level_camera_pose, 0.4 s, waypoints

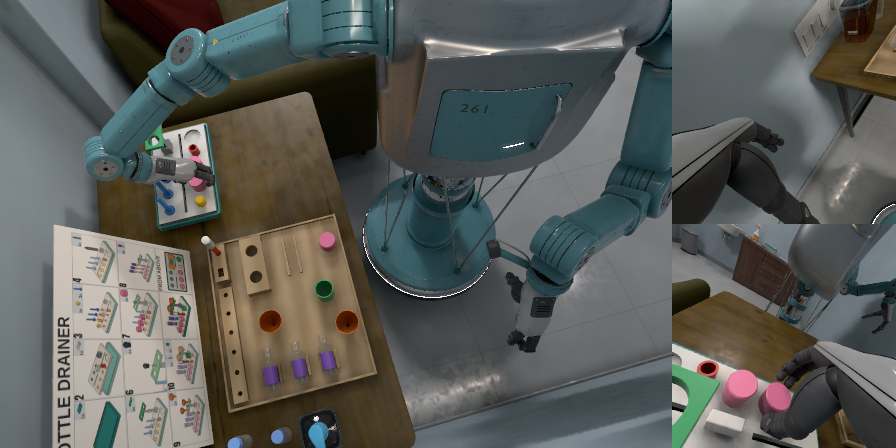R -402 911 511, 4 98 18, 100 -4 -2, 47, tips 15 16 124, 24 78 126, 6 78 126. L 266 836 174, 0 96 28, -1 -28 96, 96, tips 15 12 123, 21 -106 124, 4 -106 125. Base. Camera 1717, -7 92 39, 100 7 0
R399728378504598518600496498047t500500500i500500500m500500500 L567709294500596528499472596096t500500500i500500500m500500500 B500500500

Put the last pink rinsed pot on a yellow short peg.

R412718372504599515600496497050t500499500i500501500m500501500
